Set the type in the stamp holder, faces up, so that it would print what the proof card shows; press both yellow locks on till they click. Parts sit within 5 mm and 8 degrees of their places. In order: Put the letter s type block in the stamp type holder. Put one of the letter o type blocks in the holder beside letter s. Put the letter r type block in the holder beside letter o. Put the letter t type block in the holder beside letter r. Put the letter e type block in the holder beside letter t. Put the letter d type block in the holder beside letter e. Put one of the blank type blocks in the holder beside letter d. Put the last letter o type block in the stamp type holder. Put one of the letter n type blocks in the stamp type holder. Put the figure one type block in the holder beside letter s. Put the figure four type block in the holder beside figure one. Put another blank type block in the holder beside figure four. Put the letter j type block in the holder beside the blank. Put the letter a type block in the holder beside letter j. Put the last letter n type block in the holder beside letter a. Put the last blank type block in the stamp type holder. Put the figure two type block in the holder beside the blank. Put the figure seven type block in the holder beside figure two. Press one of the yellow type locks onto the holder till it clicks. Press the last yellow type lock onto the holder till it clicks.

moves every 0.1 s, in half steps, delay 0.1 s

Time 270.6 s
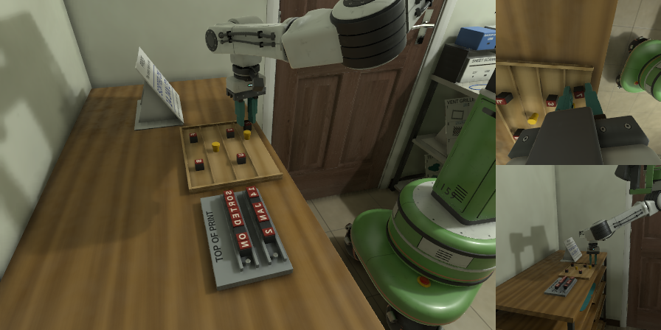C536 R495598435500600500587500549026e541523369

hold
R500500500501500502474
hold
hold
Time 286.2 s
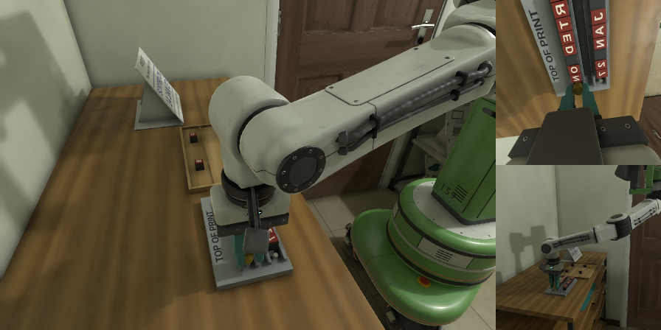C536 R496595321500600500597500525018e572514347

R502510499
hold
R501508502
hold
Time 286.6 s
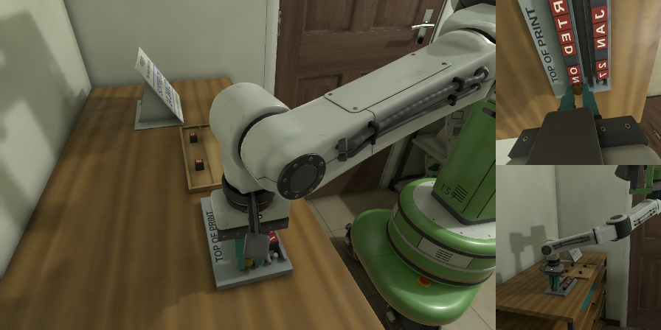C536 R496597320500600500597500525018e571515348

hold
R500506500502500499500
R500512500
R501518502
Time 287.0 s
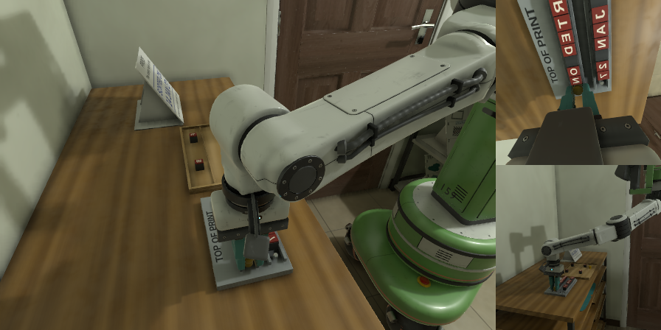C536 R496597320500600500597500525018e571516348

R501522502
R501522502
R501524502
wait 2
R501512502
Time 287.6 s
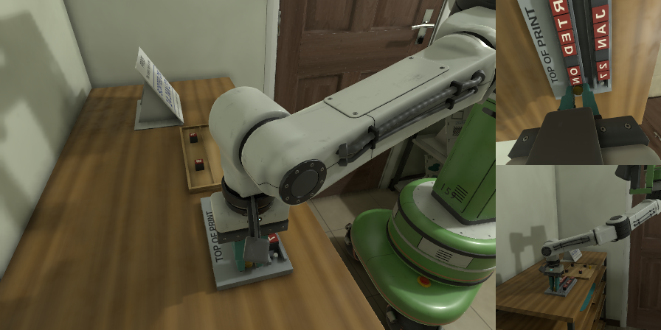C536 R496597320500600501597500525018e571516348

R501502502
R501498502
R501494502
hold
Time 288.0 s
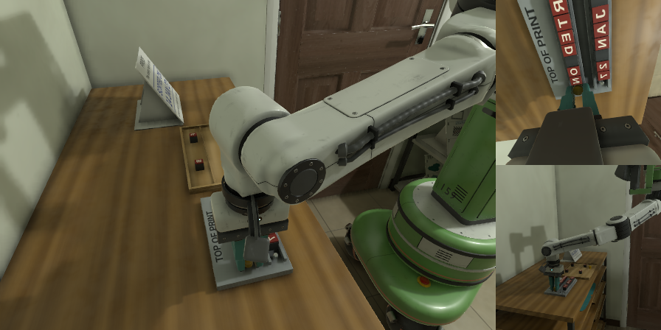C536 R496597320500600500597500525018e571516348

hold
R501496502499500498510
R501498502499500498509
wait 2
R500498500
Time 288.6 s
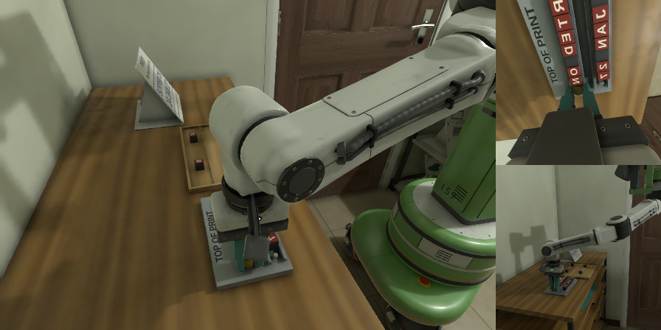C536 R496597321500600500597500525024e571516348

hold
hold
hold
R500496500
R500492500
